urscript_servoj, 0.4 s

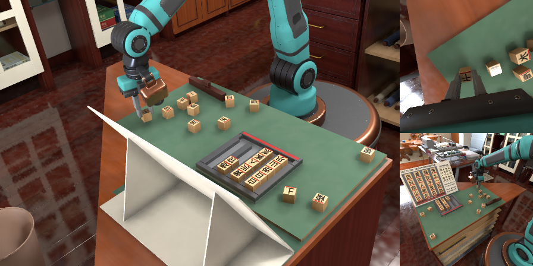R joints -7 8 111 0 60 -80, 688 77 763, 0 0 -100, -100 5 0, 25. Camera 1037 1113 1430, -37 -73 -58, -86 51 -9
servoj([-0.1221, 0.1440, 1.9459, -0.0012, 1.0486, -1.3978])
rq_move(197)

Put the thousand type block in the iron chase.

servoj([-0.1889, 0.1076, 1.9105, -0.0013, 1.1215, -1.1706])
rq_move(255)
